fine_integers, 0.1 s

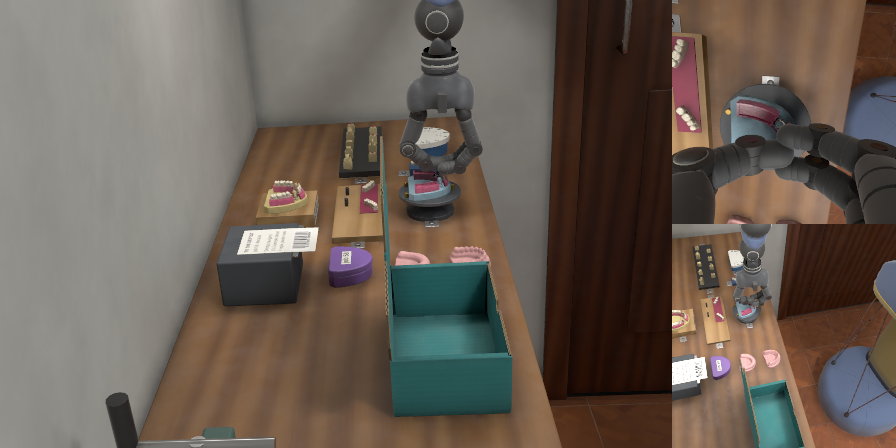R 610 -315 75, 1 0 -100, -98 21 -1, 0, tips 0 -3 154, 15 3 157, -15 3 157. Base. Camera 961 954 634, -11 -89 -44, -98 16 -8
60964,-31508,7509,-19753,24396,-87,0,0,-330,15442,1517,300,15697,-1517,269,15714,0,0,0

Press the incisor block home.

60801,-31483,8253,-19758,24388,-86,0,0,570,14943,1517,-500,15297,-1517,-531,15314,-9,-1,-4
